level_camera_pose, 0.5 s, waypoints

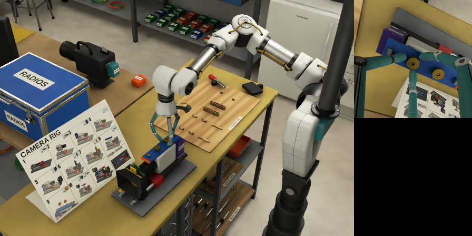R -32 1118 1215, 0 100 0, -68 0 -73, 30, tips 0 -21 199, 19 11 200, -19 11 200. Base. Camera 1300, 0 64 77, 100 -1 0
R492779554500600500432500427030t500500500i500500500m500500500 B500500500

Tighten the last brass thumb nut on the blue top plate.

R492780554500600501552501414030m501499500
